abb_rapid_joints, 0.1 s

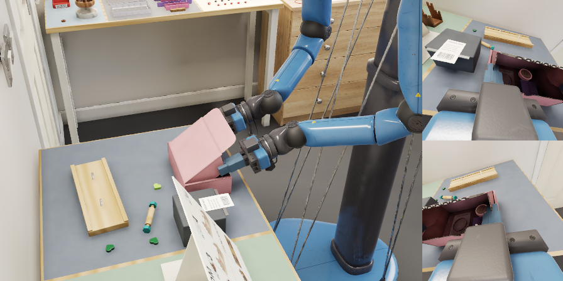R joints -39 -21 92 -84 -37 100, 446 -96 88, 95 -1 -31, -3 -100 -4, 1. L joints -39 -20 92 -84 -38 100, 446 95 89, 95 2 -31, 3 -100 4, 1. Torso joints 803. Base. Camera 774 1085 914, -23 -78 -57, -96 29 0
T_ROB_R: MoveAbsJ [-38.7,-20.5,91.9,-84.3,-37.4,99.8], vmax, fine, tool0;
T_ROB_R: g_MoveTo 0.9;
T_ROB_L: MoveAbsJ [-39.1,-20.4,91.8,-84.4,-38.0,99.8], vmax, fine, tool0;
T_ROB_L: g_MoveTo 0.9;
Set_torso [802.9];
Set_base [0.0,0.0,0.0];

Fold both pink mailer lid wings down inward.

T_ROB_R: MoveAbsJ [-38.6,-20.4,91.6,-84.6,-37.3,100.1], vmax, fine, tool0;
T_ROB_R: g_MoveTo 21.9;
T_ROB_L: MoveAbsJ [-38.9,-20.3,92.0,-83.3,-37.8,98.8], vmax, fine, tool0;
T_ROB_L: g_MoveTo 0.1;
Set_base [-0.1,0.0,0.0];
